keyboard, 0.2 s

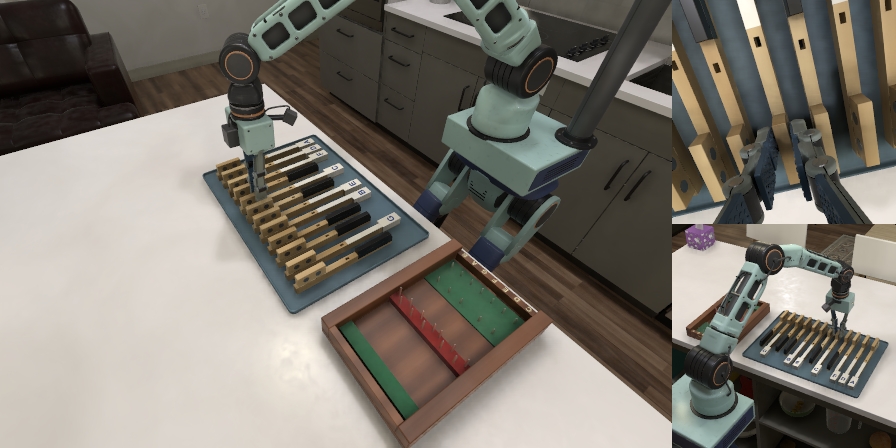R -178 508 598, -6 100 -4, 56 0 -83, 15. Base. Camera 562, 0 72 69, 100 1 0

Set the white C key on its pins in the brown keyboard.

> x15
